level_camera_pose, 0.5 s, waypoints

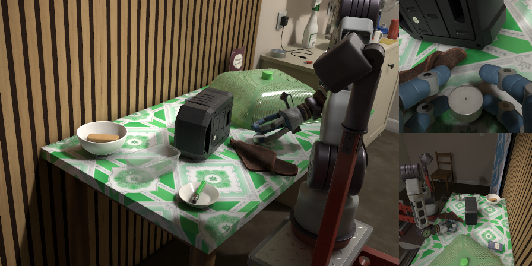R 247 626 1336, -88 43 -20, -11 23 97, 29, tips 18 -23 147, 18 22 147, -18 25 147, -18 -25 147. Base. Camera 1413, 3 43 90, 100 -8 0
R562656584412543480489523597029t500500500i500500500m500500500r500500500 B500500500

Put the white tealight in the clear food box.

R561656585419558495522540589029m500490497r500510498
